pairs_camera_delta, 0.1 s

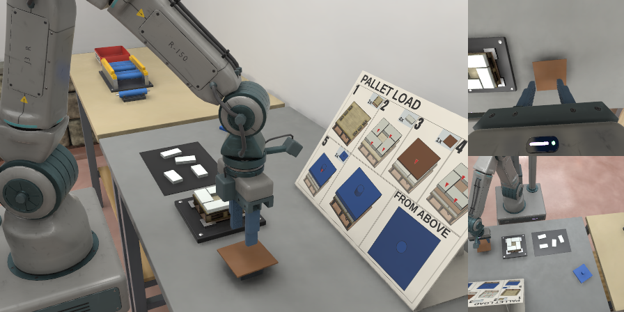R 17 128 779, 0 89 46, 45 41 -79, 44. Base. Camera 552, 0 -89 -46

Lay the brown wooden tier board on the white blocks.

position x=+4 y=+17 z=-8 rotation rx=-0.3 ry=+0.0 rz=-0.1 | base forward=+0 left=+0 turn_left=+0.0
